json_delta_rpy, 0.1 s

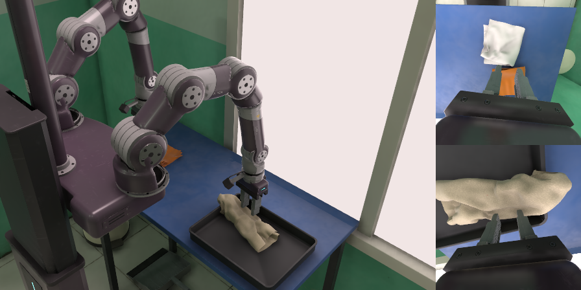R 418 -252 39, -1 0 -100, 11 99 0, 37. L 348 195 131, -17 1 -99, 16 99 -2, 30. Base. Camera -444 -913 1041, 60 56 -58, 69 -72 1

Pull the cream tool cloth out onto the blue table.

{"right": {"position": {"x": 0.4, "y": 0.4, "z": -2.1}, "rotation": {"roll": 0.0, "pitch": -0.2, "yaw": 0.3}}}
